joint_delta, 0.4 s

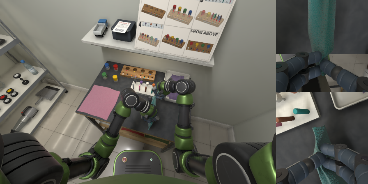R joints 0 0 128 42 -90 136, 490 -126 142, 17 18 -97, -52 -82 -24, 0, tips 0 -3 141, 12 6 144, -12 7 144. L joints -34 0 129 50 -101 131, 323 -76 143, -6 -20 -98, -27 -94 21, 0, tips 0 6 142, 12 -8 145, -12 -6 145. Torso joints 595. Base. Head 0 57. Camera 102 -1 787, 54 0 -84, 0 -100 0

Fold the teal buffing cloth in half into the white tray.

R496502496496502501500t500515492i500485493m500486493 L503499500502499498500t500482490i500515493m500514493 B472403500
